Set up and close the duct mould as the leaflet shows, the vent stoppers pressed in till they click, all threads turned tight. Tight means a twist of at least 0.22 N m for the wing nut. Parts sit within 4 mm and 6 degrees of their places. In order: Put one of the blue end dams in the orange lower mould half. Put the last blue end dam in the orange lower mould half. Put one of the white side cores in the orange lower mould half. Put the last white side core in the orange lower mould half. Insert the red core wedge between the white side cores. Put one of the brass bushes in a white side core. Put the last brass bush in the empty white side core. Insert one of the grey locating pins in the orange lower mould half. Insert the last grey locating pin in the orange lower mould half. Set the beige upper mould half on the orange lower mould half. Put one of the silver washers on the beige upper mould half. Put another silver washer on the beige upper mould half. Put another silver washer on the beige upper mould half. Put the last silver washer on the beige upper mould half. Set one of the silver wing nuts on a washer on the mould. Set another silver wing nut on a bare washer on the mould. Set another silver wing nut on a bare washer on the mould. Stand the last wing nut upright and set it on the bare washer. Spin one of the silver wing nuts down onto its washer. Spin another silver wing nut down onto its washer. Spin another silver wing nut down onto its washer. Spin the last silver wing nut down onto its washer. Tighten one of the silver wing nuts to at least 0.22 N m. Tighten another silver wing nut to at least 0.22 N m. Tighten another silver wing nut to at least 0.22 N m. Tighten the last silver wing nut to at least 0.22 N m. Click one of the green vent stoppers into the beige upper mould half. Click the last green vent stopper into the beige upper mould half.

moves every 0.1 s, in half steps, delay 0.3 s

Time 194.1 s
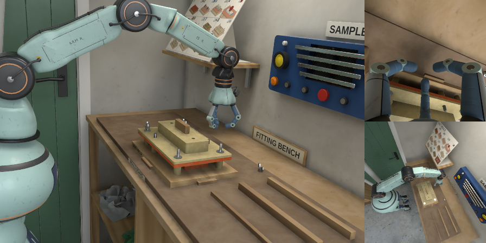C517 R541594547503600501543500410034t500474633i522512632m478512632e463502518

R544502426497430493500
R544502424497428493500
R544504428497430493500
R546502426495428491500
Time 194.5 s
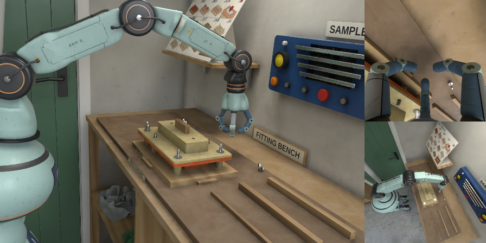C517 R551594531507600502583496444034t500474633i522512632m478512632e467505510

R544504428495430491500
R541508430495434493500
R539514435493440493500
R525526459495460495500
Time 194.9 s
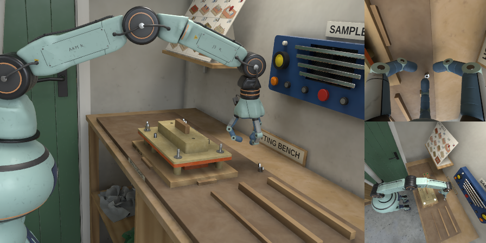C517 R561595515511599504599490494034t500474633i522512632m478512632e471512502

R511536483498484498500
R503526496
hold
R500500502
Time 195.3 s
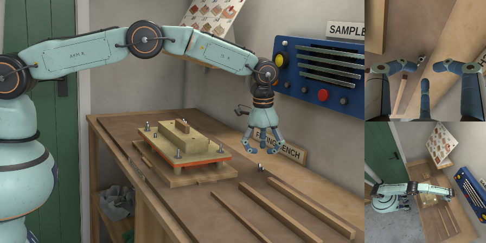C517 R567599504513599504595487530034t500474633i522512632m478512632e475520497

hold
R500504500
R498514498500510500500
R498528498500520500500
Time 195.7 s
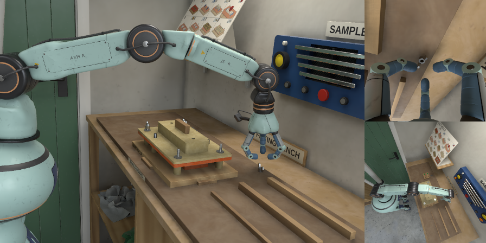C517 R567601504513599504594486530034t500474633i522512632m478512632e475520497

R498542498500524500500
R500548498500518500500
R500538498500510500500
R500524498
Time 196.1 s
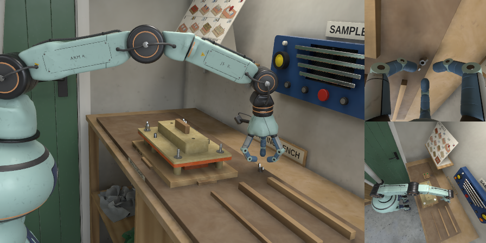C517 R567605503513599503597486521034t500474633i522512632m478512632e475522497

R498512500
hold
hold
Rt500503501i496498500m504498500
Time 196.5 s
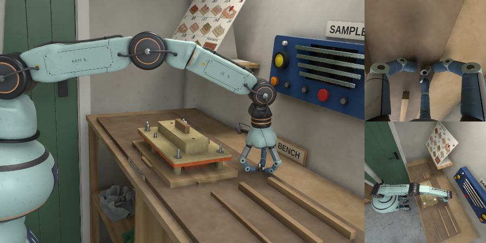C517 R567612503514599502598486514034t500475632i522512632m478512632e476525497

hold
Rt500503501i496498500m504498500
Rt500503501i496498500m504498500
Ri496498500m504498500
